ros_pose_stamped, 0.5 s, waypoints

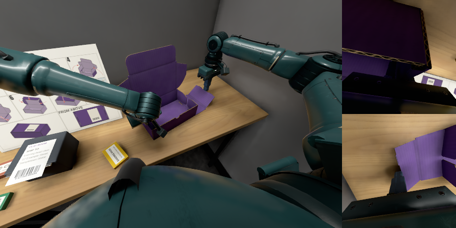R 528 -336 56, 1 -3 -100, -29 96 -3, 0. L 439 8 23, 55 17 -82, -30 95 0, 16. Base. Head -16 48. Camera 104 -23 400, 65 -19 -74, -28 -96 0
right_pose: {position: {x: 0.5278, y: -0.3364, z: 0.0559}, orientation: {x: -0.146, y: 0.989, z: -0.015, w: 0.002}}
right_gripper: {position: 0.0000}
left_pose: {position: {x: 0.4393, y: 0.0076, z: 0.0232}, orientation: {x: -0.145, y: 0.943, z: 0.043, w: 0.296}}
left_gripper: {position: 0.0156}
base: {forward: 0.0000, left: 0.0000, turn_left: 0.000}
head: {pan: -0.286, tilt: 0.830}

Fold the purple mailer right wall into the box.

right_pose: {position: {x: 0.5179, y: -0.3020, z: 0.0507}, orientation: {x: -0.161, y: 0.980, z: 0.113, w: -0.021}}
left_pose: {position: {x: 0.4404, y: 0.0088, z: 0.0137}, orientation: {x: -0.143, y: 0.939, z: 0.048, w: 0.307}}
left_gripper: {position: 0.0154}
base: {forward: -0.0001, left: 0.0001, turn_left: 0.000}
